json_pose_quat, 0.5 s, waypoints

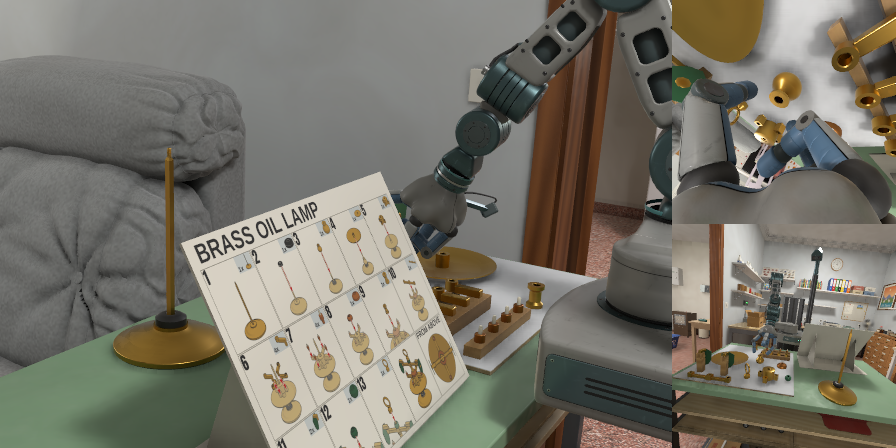R 499 -124 79, 49 -1 -87, -6 100 -5, 56, tips 0 -58 158, -24 0 99, 0 17 157, -126 0 136. Base. Camera -134 1074 498, 52 -81 -26, -84 -55 4
{"arm": {"position": [0.499, -0.124, 0.079], "rotation": [0.255, -0.036, 0.966, -0.015], "gripper": 0.056, "thumb": [0.000, -0.058, 0.158], "index": [-0.024, 0.000, 0.099], "middle": [0.000, 0.017, 0.157], "ring": [-0.126, 0.000, 0.136]}, "base": [0.000, 0.000, 0.000]}

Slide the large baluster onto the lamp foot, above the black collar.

{"arm": {"position": [0.499, -0.124, 0.054], "index": [-0.023, 0.000, 0.099]}}
